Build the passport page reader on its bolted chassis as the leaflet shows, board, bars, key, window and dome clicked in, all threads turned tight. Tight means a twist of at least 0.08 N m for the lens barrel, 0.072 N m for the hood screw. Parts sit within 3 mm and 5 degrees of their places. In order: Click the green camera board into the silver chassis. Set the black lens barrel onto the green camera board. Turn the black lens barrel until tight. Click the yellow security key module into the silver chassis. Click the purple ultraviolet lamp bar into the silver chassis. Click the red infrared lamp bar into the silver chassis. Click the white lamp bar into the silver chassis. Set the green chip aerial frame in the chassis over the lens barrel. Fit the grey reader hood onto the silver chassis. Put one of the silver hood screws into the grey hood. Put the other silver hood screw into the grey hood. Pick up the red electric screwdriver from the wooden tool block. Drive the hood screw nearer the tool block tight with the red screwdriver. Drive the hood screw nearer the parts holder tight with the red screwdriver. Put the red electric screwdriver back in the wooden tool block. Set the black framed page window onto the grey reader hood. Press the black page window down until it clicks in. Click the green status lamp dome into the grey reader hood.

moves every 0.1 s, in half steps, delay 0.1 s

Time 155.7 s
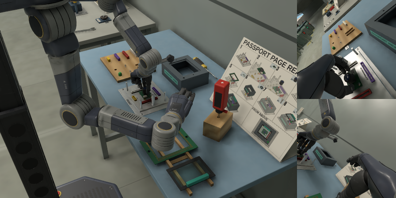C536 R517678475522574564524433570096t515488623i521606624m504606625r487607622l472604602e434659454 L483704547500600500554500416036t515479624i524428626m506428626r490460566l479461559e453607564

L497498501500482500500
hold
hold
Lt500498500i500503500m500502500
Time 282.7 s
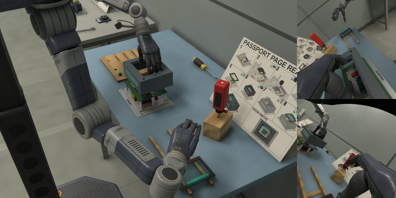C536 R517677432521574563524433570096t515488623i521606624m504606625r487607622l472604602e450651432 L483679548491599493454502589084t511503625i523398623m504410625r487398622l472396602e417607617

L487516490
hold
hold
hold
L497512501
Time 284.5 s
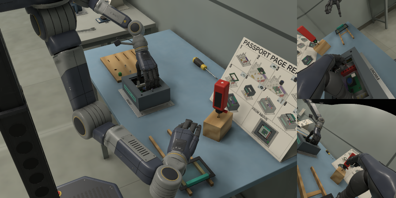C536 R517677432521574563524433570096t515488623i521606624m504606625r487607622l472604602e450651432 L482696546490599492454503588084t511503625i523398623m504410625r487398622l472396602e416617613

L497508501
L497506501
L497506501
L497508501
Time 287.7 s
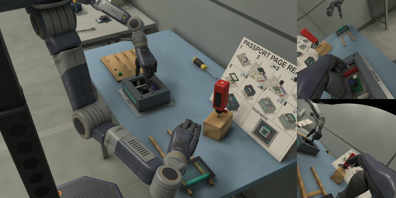C536 R517677432521574563524433570096t515488623i521606624m504606625r487607622l472604602e450651432 L481691546490599492453503588071t515512623i515395624m506456575r490460568l478462563e416614615

L496498502t500498501i500502501m500500499l501499497
L489500524501494498500t500489501i500511501
L478502554504488498500t500488501
L466506582504482498500t500488501i500512498
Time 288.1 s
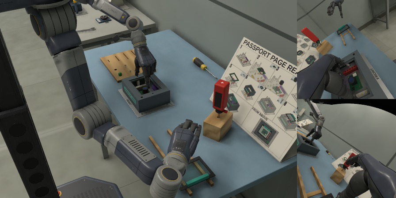C536 R517678432521574563524433570096t515488623i521606624m504606625r487607622l472604602e450651432 L480692552492599493450502586058t515504624i515405625m506456575r491460566l479461560e412613617

L460506597503478495500i500512489
L457506602505478496500i501514483
L457506602505478496500t500499497i501510486
L457508602506478497500t500495493i501509493e414500513
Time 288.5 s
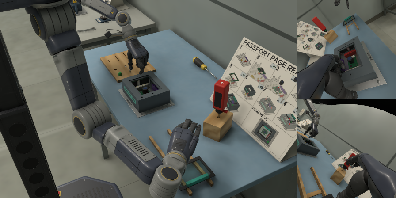C536 R517677432521574563524433570096t515488623i521606624m504606625r487607622l472604602e450651432 L471693573496600495436502577041t515496625i516423609m506456575r491460566l479461560e393611624

L460508601506478497500t500491485i501510498e420500507
L460508601506478497500t501490484i502511500e425498503
L459508603506478497500t501490488i501505500
L460512601505478499500t501490495i500504500
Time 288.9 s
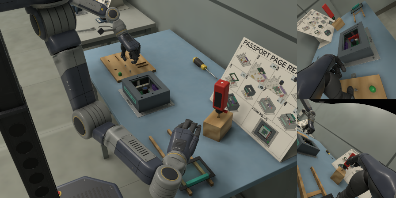C536 R517677432521574563524433570096t515488623i521606624m504606625r487607622l472604602e450651432 L462695596500600499424500565023t516483608i518434608m506457574r491460566l479461560e375611624

L460518597505478499500t501489499i500502500
L472530569504484498500t501491500i500501500
L484544535503492499500t500500499i501504499m500500499l500500499
L494536510t500503500i500501500m501500500
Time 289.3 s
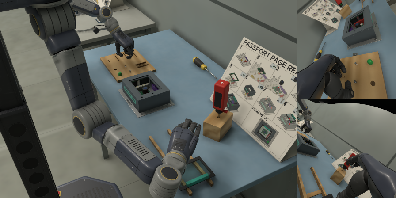C536 R516677432522574563524433571096t515488623i521606624m504606625r487607622l472604602e450651432 L456702611501600501417500555012t517473607i518436608m506457574r491460566l479461560e368615622

Lt501498500m500500501
Lt500497500m500500501
Lt500495500
Lt500498499i500503499m500500499
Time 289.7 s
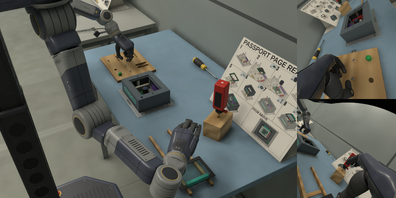C536 R517677432521574563524433571096t515488623i521606624m504606625r487607622l472604602e450651432 L456704611500600502417499555010t517471607i518436608m506457575r491460566l479461559e368616621

Lt500498500i500499500
L500506500i500499500
L500522500500500496500m500500501
L501532498
L498532499
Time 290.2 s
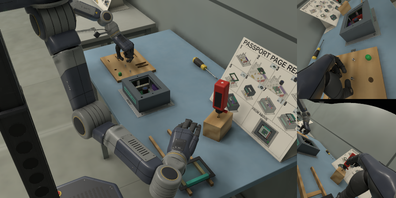C536 R517677432521574563524433571096t515488623i521606624m504606625r487607622l472604602e450651432 L456707611502600502417501555008t517470607i518436608m506457574r491460566l479461559e369619620

L498526499
hold
L498502499
hold
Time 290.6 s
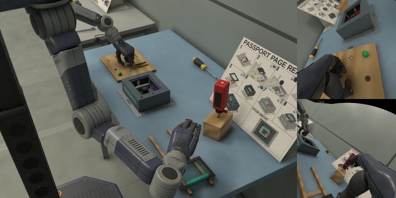C536 R517677432521574563524433571096t515488623i521606624m504606625r487607622l472604602e450651432 L457711611502600502417501555008t517470607i518436608m506457575r491460566l479461559e369622619

hold
Lt500495500i500505500
hold
Li500505500
Li500505500
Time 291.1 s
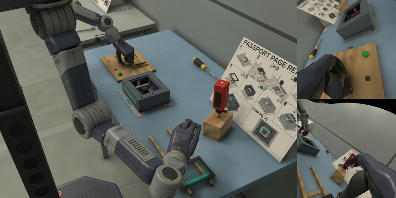C536 R517677432521574563524433571096t515488623i521606624m504606625r487607622l472604602e450651432 L457711611502600502417501555002t517465607i518440608m506457575r491460566l479461559e369621619

Li500505500
Lt500499500i500505500
Lt500498500i501505500
Lt500501499i500501499
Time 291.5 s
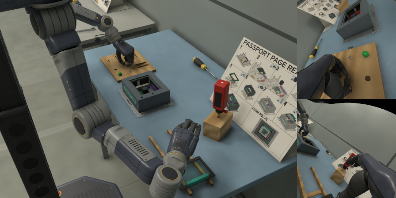C536 R517677432521574563524433571096t515488623i521606624m504606625r487607622l472604602e450651432 L457711611502600502417501555000t517465607i519445609m506457575r491460566l479461559e369621619

Lt501498498i501503498m500500498r500499499
Li501503497m500500497r500500498l500500498
Lt501496498i501504498m500500497r500500497
Lt500495498m500500497r500500497l501500497
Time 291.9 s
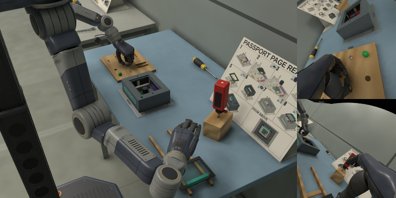C536 R517677432521574563524433571096t515488623i521606624m504606625r487607622l472604602e450651432 L457711612502600502417501555000t518465606i519446608m506457572r491460564l479461558e369621619

Lt500494498i500505498m500500497r500500497
Li501506497m500500497r500500497l501499498
Lt501494497m500500497r499500497l500500498
L498496499
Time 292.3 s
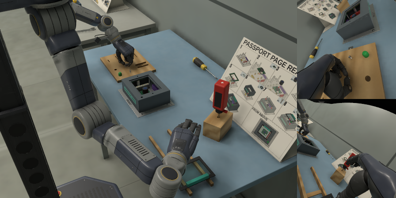C536 R517677432521574563524433571096t515488623i521606624m504606625r487607622l472604602e450651432 L457711611502600502417501555000t517464606i519446608m506457568r490460560l479460555e369621619

L498486499m500500497r500499497l500500498
L500468496501502498500
L507444481501506498500m500500497r500499498l500499498
L514434460500512500500e508464518
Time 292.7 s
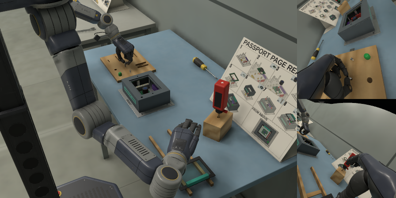C536 R517677432521574563524433571096t515488623i521606624m504606625r487607622l472604602e450651432 L457704610503600502418501557000t518464606i520446608m506457565r490459557l479460553e369617621

L524446431500522500500
L533462411500528500500m500499499r500499499l500499499
L537470404500530500500
L539470405500530500500
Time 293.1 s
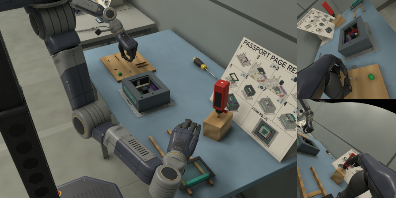C536 R517677432521574563524433571096t515488623i521606624m504606625r487607622l472604602e450651432 L464695592503600502430500572000t518464606i520446608m506456563r490458556l478459551e378611624

L537470404500530500500m500499499r499498499l500499500
L536472403500532500500
L536476403500532500500
L529492418500526500500e573510482
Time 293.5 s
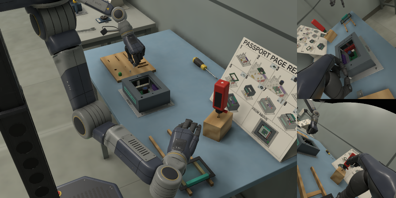C536 R517677432521574563524433571096t515488623i521606624m504606625r487607622l472604602e450651432 L473689571503600502449500586000t518464606i520446608m506455562r490457555l478458551e396608624

L518520448501516498500
L506534478
L499522495498502499500
hold
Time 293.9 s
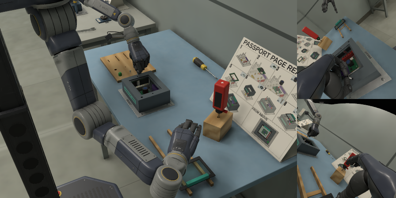C536 R517677432521574563524433571096t515488623i521606624m504606625r487607622l472604602e450651432 L476694564503600502456500590000t518464606i520446608m506455562r490457555l478458551e402613621

hold
hold
L498502499
L498506499
